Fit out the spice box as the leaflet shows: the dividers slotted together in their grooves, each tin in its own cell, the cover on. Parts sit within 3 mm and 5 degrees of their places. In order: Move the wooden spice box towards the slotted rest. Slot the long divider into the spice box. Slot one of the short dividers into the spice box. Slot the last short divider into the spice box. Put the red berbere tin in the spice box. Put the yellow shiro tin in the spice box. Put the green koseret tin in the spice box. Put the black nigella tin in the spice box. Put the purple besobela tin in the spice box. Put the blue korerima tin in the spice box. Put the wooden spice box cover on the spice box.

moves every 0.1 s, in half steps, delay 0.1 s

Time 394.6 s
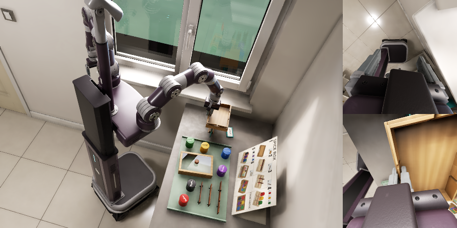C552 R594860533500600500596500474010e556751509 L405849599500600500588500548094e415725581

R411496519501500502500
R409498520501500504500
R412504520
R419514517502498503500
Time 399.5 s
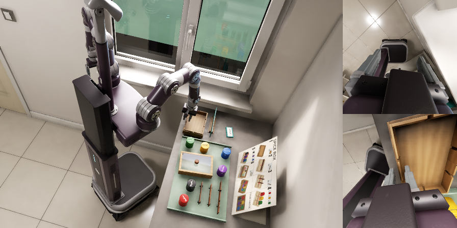C552 R562883541493600503596507474026e548762521 L405849600500600500588500548094e415725582

R517414441
R526444408
R534474385
R538492376497498500500
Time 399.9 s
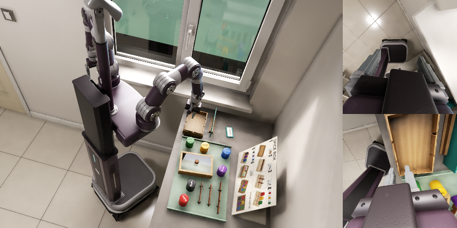C552 R566866529494600503596507474026e547746510 L405850600500600500588500548094e415725582

R536498374498498497500
R535498373
R535500373496498498500
R537500372496498498500
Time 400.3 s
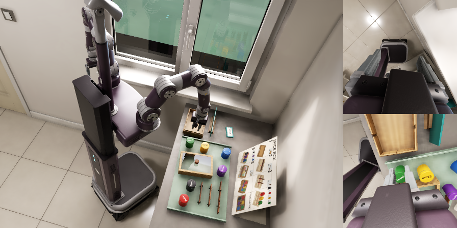C552 R574865503495600503597506475026e553743493 L405849599500600500588500548094e415725582

R537500372498500497500
R538500373497500495500
R538502373
R538500373495498496500
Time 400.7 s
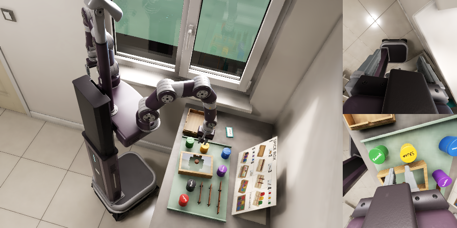C552 R582865477497600503597503476026e557744474 L405849599500600500588500548094e415725582

R537500372
R537500372498498497500
R538502373
R538502373
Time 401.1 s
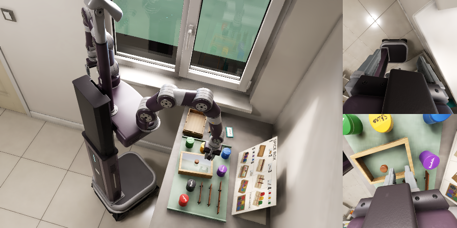C552 R590865450499600502597501477026e558747457 L405849599500600500588500548094e415725581

R537500372496500498500
R537500372
R536504374497498500500
R532518389
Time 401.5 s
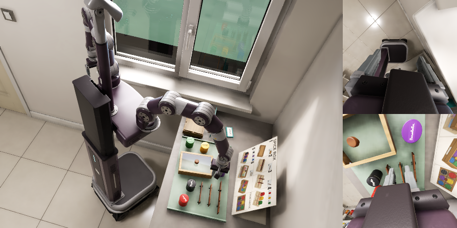C552 R598865423500600501597500477026e559754442 L405849599500600500588500548094e415725581

R526534408
R515542445
R505540479
R499524496
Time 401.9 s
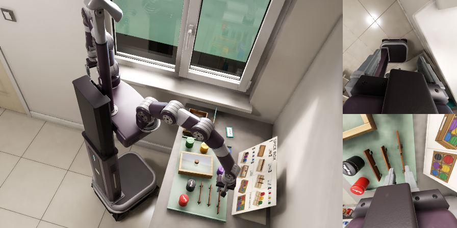C552 R603871404499600501598501478026e560768432 L405849599500600500588500548094e415725581

hold
R500500500499500498500
hold
R500502500
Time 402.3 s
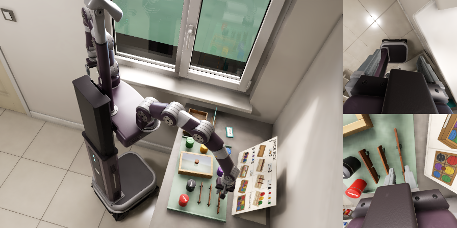C552 R603874404500600501598500478026e560771431 L405849599500600500588500548094e415725581

R504514499500498500500
R509532499
R506546498
R500552500
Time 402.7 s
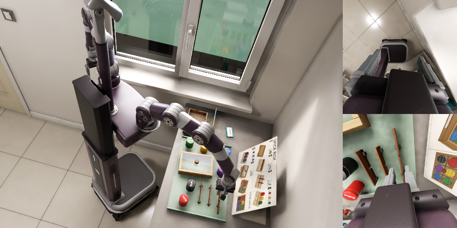C552 R604878403500600501598500479026e561775431 L405849599500600500588500548094e415725581

R498548501
R498538501
R500522500
hold
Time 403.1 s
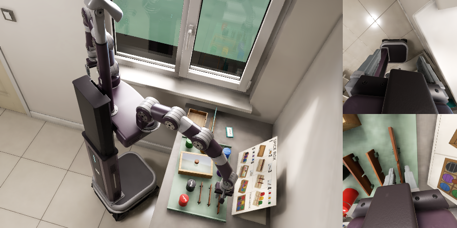C552 R605888403499600501598501479026e562784430 L405849599500600500588500548094e415725581

hold
R498498501499500498474
hold
hold
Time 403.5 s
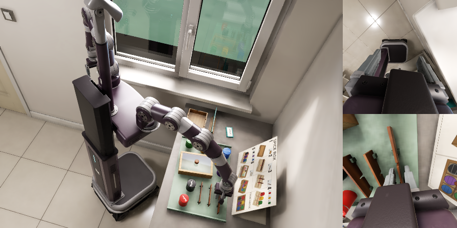C552 R605889403500600500598500479012e562785430 L405849599500600500588500548094e415725581

hold
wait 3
R500496503
hold
R498498504
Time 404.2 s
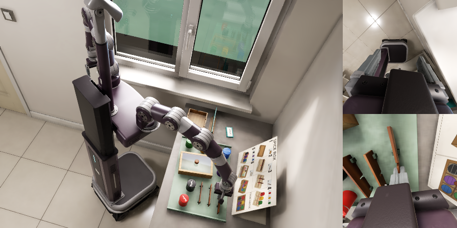C552 R605889403500600500598500479004e562785430 L405849599500600500588500548094e415725581

hold
hold
hold
R500480500
R500456500
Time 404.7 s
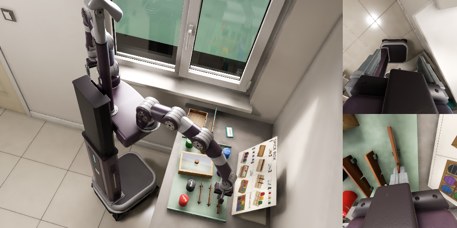C552 R605889404500600500598500479004e562785430 L405849599500600500588500548094e415725581

R498428501
R498406504
R499392508
R497392520
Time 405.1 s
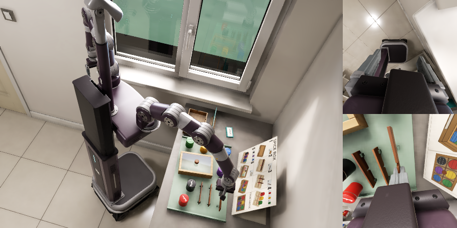C552 R605876404501600500598499479004e561772431 L405849599500600500588500548094e415725581

R490410551
R483432588
R477460614
R475484628
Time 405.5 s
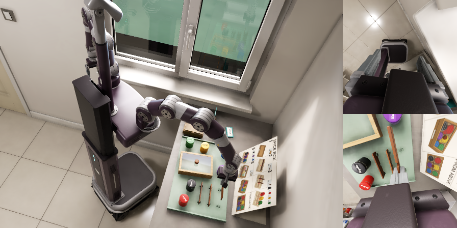C552 R603857414501600499598499479004e558753439 L405849599500600500588500548094e415725581

R473496632501502502500
R473498632
R473498632
R473498632
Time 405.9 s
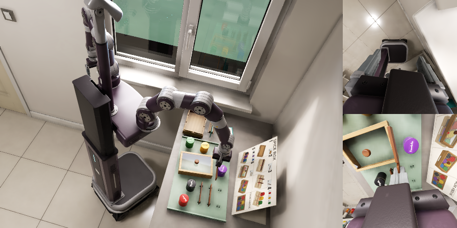C552 R598855441501600499598499478004e557744454 L405849599500600500588500548094e415725581

R473498632503502500500
R473498632
R473500632
R473500632
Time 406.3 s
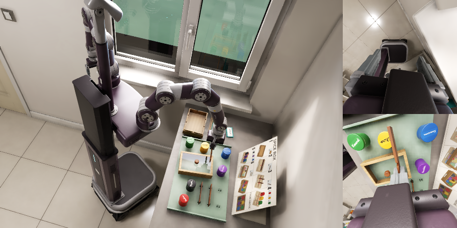C552 R592855469501600499597499477004e555740470 L405849599500600500588500548094e415725581

R474500630503502500500
R474500630
R473500632
R471500630
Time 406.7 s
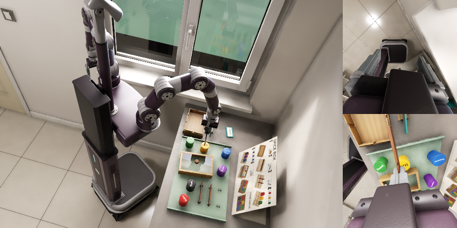C552 R587855496501600499597499476004e552739487 L405849599500600500588500548094e415725581

R473502629503502500500
R475506625
R478530611
R483556590
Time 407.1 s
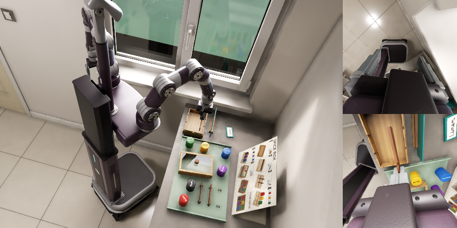C552 R582856523501600499597499476004e548742504 L405849599500600500588500548094e415725581

R487578555
R493584525
R497572507
R497552500
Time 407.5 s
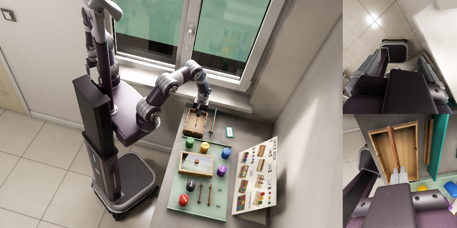C552 R579870537500600499597500475004e551755514 L405849600500600500588500548094e415725581

R499526498
hold
hold
hold
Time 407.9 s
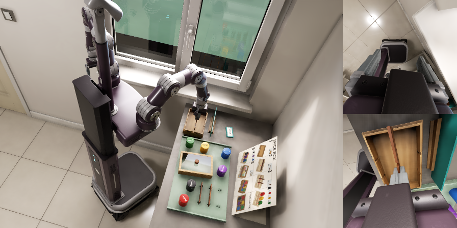C552 R579877537501600500597499476004e552760516 L405849599500600500588500548094e415725581

hold
R499500496
hold
hold
R500498497
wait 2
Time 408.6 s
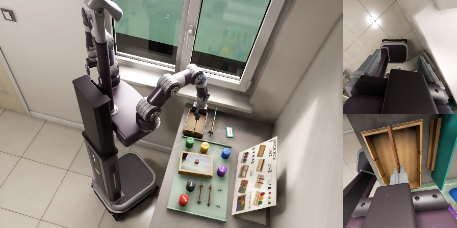C552 R579878537501600500597499476004e552760516 L405849599500600500588500548094e415725581

R498500497500502500500
R494504499
R493506500500502500500
R496508498
R499508498
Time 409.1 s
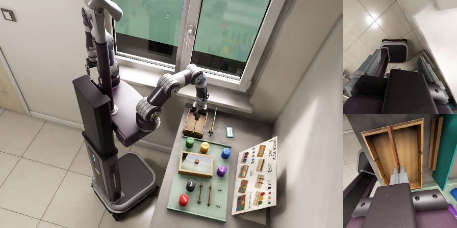C552 R578879537501600500597499474004e552761516 L405849599500600500588500548094e415725581

R500508497503500500500
R499508498
R499508498
R499506498503500498500
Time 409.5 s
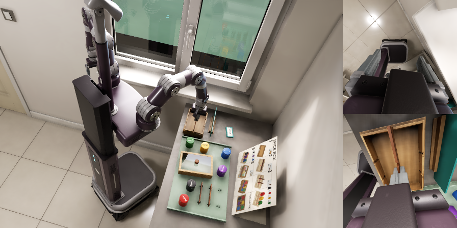C552 R578881537500600501597500474004e553763516 L405849599500600500588500548094e415725581

R499504498
R499504496506500498500
R499504496506500498500
R499502496506500498500
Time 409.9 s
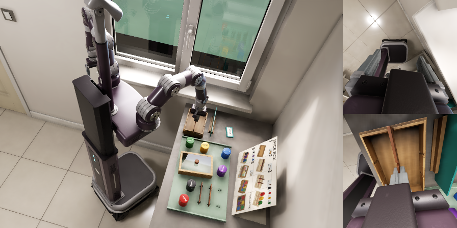C552 R578882537501600503597500474004e553764516 L405849599500600500588500548094e415725581

R498500494
R498500494
R499500496498502501500
R499504496497500502500
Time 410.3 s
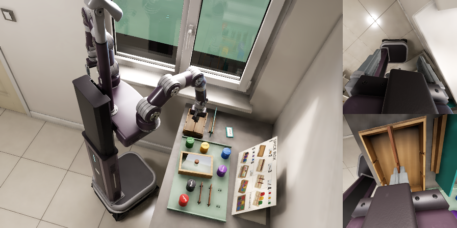C552 R578883537502600506597499474004e553764515 L405849599500600500588500548094e415725581

R499504498496500501500
R499506498496500501500
R499506498496500501500
R500506500496500501500
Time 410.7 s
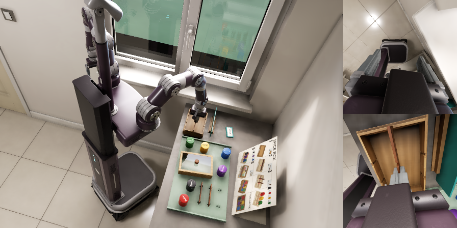C552 R578884536501600503597500474004e553765516 L405849599500600500588500548094e415725581

R500508500
R500508500498500501500
R499508498
R499510498
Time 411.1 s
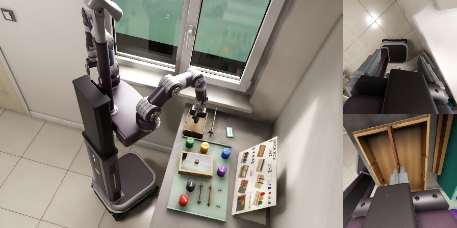C552 R578886537500600500597500474004e554767517 L405849599500600500588500548094e415725581

R499510498
R499508498
R499506498
R499506498
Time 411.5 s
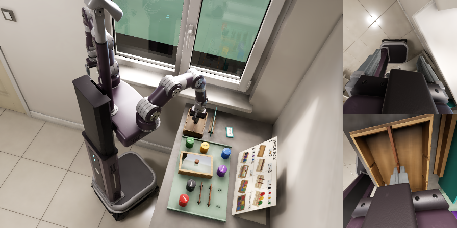C552 R578888537500600500597500474004e554769517 L405849599500600500588500548094e415725581

R499506498
R499504498
hold
hold
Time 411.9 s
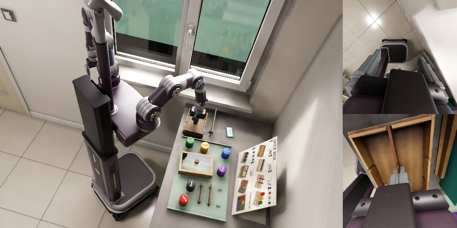C552 R578889537500600500597500474004e554770517 L405849599500600500588500548094e415725581

R500502497500500500513
hold
hold
hold
R499498498
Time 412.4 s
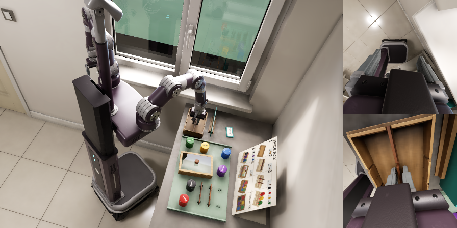C552 R578890537500600500597500474017e554771517 L405849599500600500588500548094e415725581

hold
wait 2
R499480498
R500458497
R499432496
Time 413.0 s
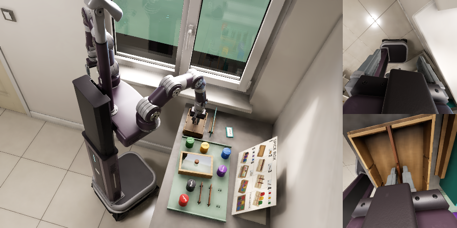C552 R578888537500600500597500474017e554769517 L405849599500600500588500548094e415725581

R499412491500504500500
R499406471500520500500
R501414446498536501507
R500446420500552503500
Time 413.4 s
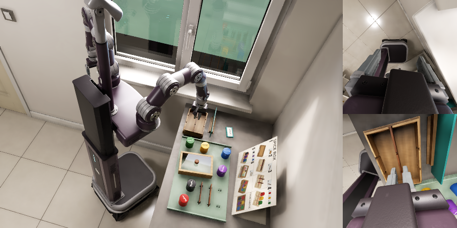C552 R578872534501600501595499468017e551754513 L405849599500600500588500548094e415725581

R498480403500562503500
R498496396498566501500
R498498396498568501500
R498498396498568501500
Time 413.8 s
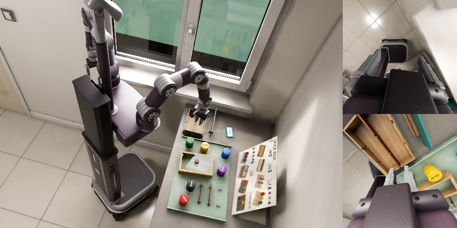C552 R578865516500600501574500432024e551746501 L405849599500600500588500548094e415725582

R498500396497568500500
R498500396497568500500
R497500395498568501500e516492432 Le502500499
R498500396500568500500
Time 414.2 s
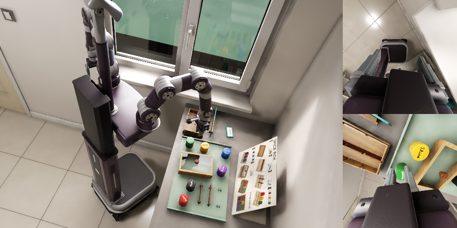C552 R578865494500600500532500405024e554743487 L405849599500600500588500548094e415725582

R498500396498568501500
R498500396497568500500
R496500397497568500500
R496500397498568501500
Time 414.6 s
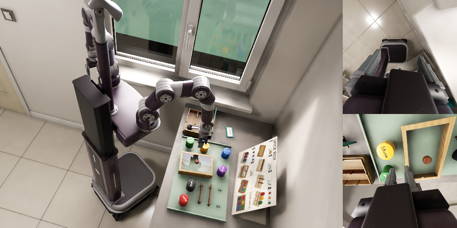C552 R577865473500600501484501401024e555742472 L405849599500600500588500548094e415725581

R498500396498568501500
R498500396497568500500
R498500396497568500500
R498500396498568501500
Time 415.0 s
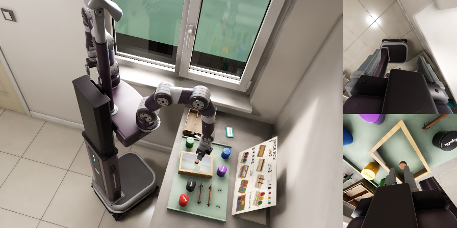C552 R577865451500600501439501421024e554743457 L405849599500600500588500548094e415725581

R500500395498568501500
R498500396497568500500
R498500396497568500500
R498500396498568501500
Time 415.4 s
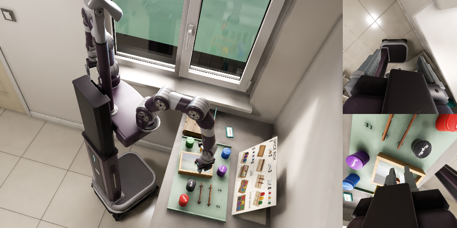C552 R577865432500600501411500454024e551745443 L405849599500600500588500548094e415725581

R499502398498566501500
R499514408497562500500
R499526422496552501500
R498536452498532501500
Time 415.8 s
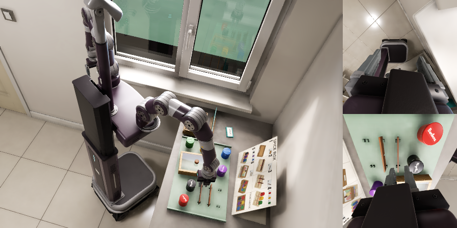C552 R576866408500600501400500507024e548750431 L405849599500600500588500548094e415725581

R499538481
R498524497
R498508501497500500500
hold
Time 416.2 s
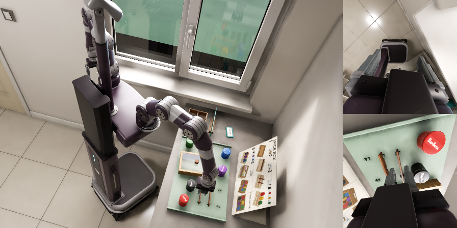C552 R576873402499600501402499521024e549758426 L405849599500600500588500548094e415725581

hold
hold
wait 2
R500498503
hold
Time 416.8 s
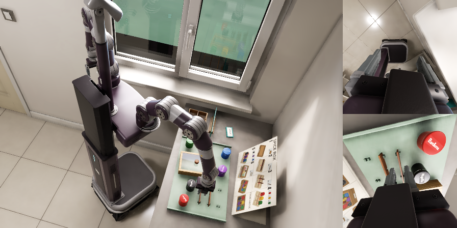C552 R576873402500600500402500521024e549758426 L405849599500600500588500548094e415725581

hold
hold
R500512500
R500524500
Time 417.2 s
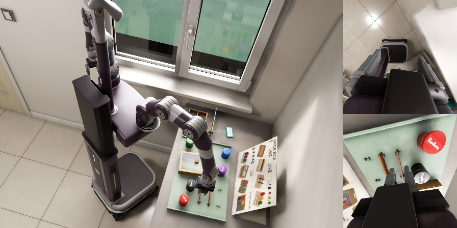C552 R576873402500600500402500521024e549757427 L405849599500600500588500548094e415725581

R500536500
R500542500
R500544500
R498542501
